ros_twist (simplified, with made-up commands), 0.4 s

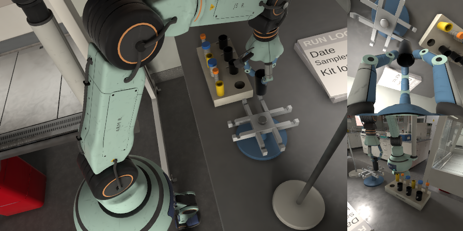R 436 219 238, 0 0 -100, 1 100 0, 32, tips 0 -23 147, 22 13 147, -20 12 147. Base. Camera 242 -296 874, -11 57 -82, 97 -13 -22

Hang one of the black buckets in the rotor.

twist: {linear: {x: 0.130, y: -0.159, z: -0.002}, angular: {x: -0.01, y: 0.00, z: -0.30}}
gripper: {position: 0.017}
thumb: {thumb_x: 0.000, thumb_y: 0.000, thumb_z: 0.000}
index: {index_x: 0.000, index_y: 0.000, index_z: 0.000}
middle: {middle_x: 0.000, middle_y: 0.000, middle_z: 0.000}
cmd_vel: {linear: {x: 0.000, y: 0.000}, angular: {z: 0.000}}
